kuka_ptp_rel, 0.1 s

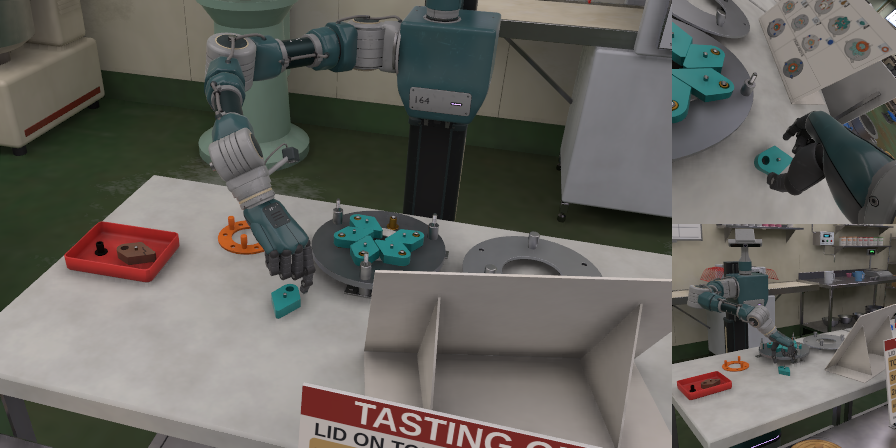R joints 95 41 -104 71 122 -51 -44, 657 -141 53, 0 0 -100, 47 88 0, 38, tips 15 10 124, 15 83 125, 6 44 75, -10 40 66, -21 39 60. Torso joints 631. Base. Camera 1509 176 718, -82 -23 -52, -28 96 2

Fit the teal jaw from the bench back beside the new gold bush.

PTP_REL {A1 -0.07, A2 -0.01, A3 0.01, A4 -0.02, A5 -0.02, A6 0.05, A7 -0.03}
GRIP(37.7)
